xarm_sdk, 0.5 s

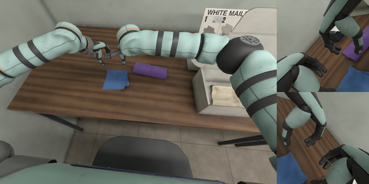R 515 126 146, -4 11 -99, 95 31 -1, 36, tips 13 15 104, 18 64 105, 3 64 105. L 513 206 146, -4 -11 -99, -96 28 1, 36, tips 13 -15 104, 18 -64 105, 4 -64 105. Base. Head 6 54. Camera 131 9 566, 47 6 -88, 10 -100 -1
right.set_servo_cartesian([515.3, 126.2, 146.2, -179.6, -6.7, 108.3])
right.set_gripper_position(378)
right.move_thumb(12.9, 15.2, 104.5)
right.move_index(17.7, 63.7, 105.2)
right.move_middle(3.1, 63.7, 104.9)
left.set_servo_cartesian([513.1, 205.6, 146.3, 179.4, -7.0, -106.0])
left.set_gripper_position(381)
left.move_thumb(12.6, -15.0, 104.4)
left.move_index(18.0, -63.6, 105.2)
left.move_middle(3.6, -63.8, 105.1)
base.move(0.0, 0.0, 0.0)
head.move(5.6, 54.4)

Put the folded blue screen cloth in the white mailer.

right.set_servo_cartesian([532.4, 132.7, 110.6, -179.6, -6.7, 108.8])
right.set_gripper_position(381)
right.move_thumb(13.0, 15.0, 104.5)
right.move_index(17.7, 63.7, 105.1)
right.move_middle(3.2, 63.8, 104.9)
left.set_servo_cartesian([529.7, 212.6, 110.8, 179.4, -7.0, -105.5])
left.set_gripper_position(384)
left.move_thumb(12.7, -14.7, 104.4)
left.move_index(17.9, -63.6, 105.2)
left.move_middle(3.7, -63.9, 105.0)
base.move(0.1, 0.0, 0.0)
